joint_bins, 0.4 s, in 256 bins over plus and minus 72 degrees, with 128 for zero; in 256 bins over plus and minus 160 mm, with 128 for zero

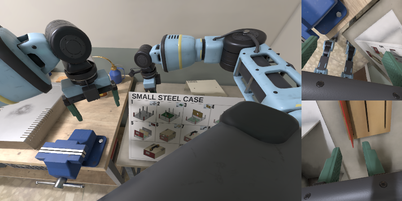R joints 114 41 -109 89 96 -89 -10, 502 -290 150, -11 -16 -98, 83 -56 0, 36. L joints 110 7 -81 88 96 -100 82, 431 -31 267, 0 0 -100, 0 -100 0, 110. Torso joints 489. Base. Camera 121 -41 566, 61 -36 -70, -51 -86 0

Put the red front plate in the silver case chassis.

120 126 126 126 123 136 129 83 128 128 128 128 128 128 128 255 128 128 128 128
